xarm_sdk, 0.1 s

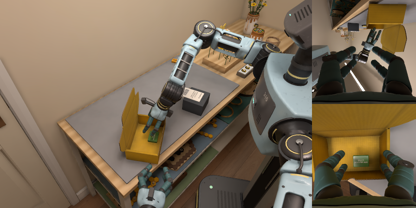R 517 -36 98, 38 -1 -92, -3 -100 0, 85, tips 19 -51 131, 19 51 131, -19 50 131, -19 -51 131. L 443 241 170, 0 -99 -17, 100 0 0, 36, tips 19 26 131, 19 -26 131, -19 -26 131, -19 26 131. Base. Camera 381 615 846, 13 -72 -69, -98 -18 0
right.set_servo_cartesian([517.5, -36.0, 97.7, 180.0, -22.4, -1.7])
right.set_gripper_position(649)
right.move_thumb(18.8, -50.8, 131.2)
right.move_index(18.6, 50.6, 131.1)
right.move_middle(-18.6, 50.3, 131.3)
right.move_ring(-18.6, -50.6, 131.2)
left.set_servo_cartesian([442.7, 241.4, 169.9, 179.1, 80.3, 89.0])
left.set_gripper_position(271)
left.move_thumb(18.7, 25.8, 131.1)
left.move_index(18.6, -26.0, 130.8)
left.move_middle(-18.6, -26.3, 131.4)
left.move_ring(-18.6, 25.8, 131.0)
base.move(0.0, 0.0, 0.0)

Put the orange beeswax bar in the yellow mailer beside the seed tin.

right.set_servo_cartesian([514.0, -95.6, 111.1, 178.4, -23.5, -9.8])
right.set_gripper_position(659)
right.move_thumb(18.8, -50.7, 131.1)
right.move_index(18.6, 51.8, 131.0)
right.move_middle(-18.6, 50.9, 131.2)
right.move_ring(-18.6, -51.8, 131.1)
left.set_servo_cartesian([443.1, 241.3, 169.7, 179.1, 80.2, 89.0])
left.move_thumb(18.7, 25.0, 131.4)
left.move_index(18.6, -26.1, 130.7)
left.move_middle(-18.6, -26.2, 131.5)
left.move_ring(-18.6, 25.7, 131.1)
base.move(0.0, 0.1, 0.0)
